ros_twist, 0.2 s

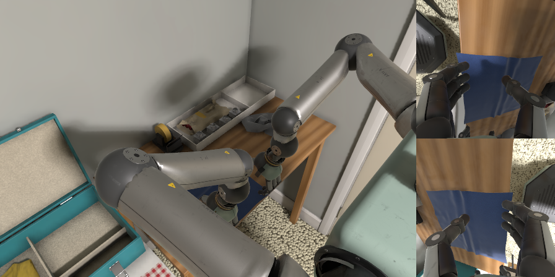R 452 -153 67, 31 0 -95, -95 -2 -31, 60, tips 0 -40 145, 23 38 147, 0 38 146, -23 38 147. L 450 59 67, 31 1 -95, 95 2 31, 60, tips 0 40 145, 23 -38 147, 0 -38 147, -23 -38 147. Base. Camera 90 406 886, 53 -49 -69, -70 -72 -3

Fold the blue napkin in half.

right_twist: {linear: {x: 0.006, y: 0.000, z: -0.003}, angular: {x: 0.00, y: 0.00, z: 0.00}}
right_gripper: {position: 0.060}
right_thumb: {thumb_x: 0.000, thumb_y: 0.000, thumb_z: 0.000}
right_index: {index_x: 0.000, index_y: 0.000, index_z: 0.000}
right_middle: {middle_x: 0.000, middle_y: 0.000, middle_z: 0.000}
right_ring: {ring_x: 0.000, ring_y: 0.000, ring_z: 0.000}
left_twist: {linear: {x: 0.006, y: 0.000, z: -0.003}, angular: {x: 0.00, y: 0.00, z: 0.00}}
left_gripper: {position: 0.060}
left_thumb: {thumb_x: 0.000, thumb_y: 0.000, thumb_z: 0.000}
left_index: {index_x: 0.000, index_y: 0.000, index_z: 0.000}
left_middle: {middle_x: 0.000, middle_y: 0.000, middle_z: 0.000}
left_ring: {ring_x: 0.000, ring_y: 0.000, ring_z: 0.000}
cmd_vel: {linear: {x: -0.041, y: 0.000}, angular: {z: 0.00}}
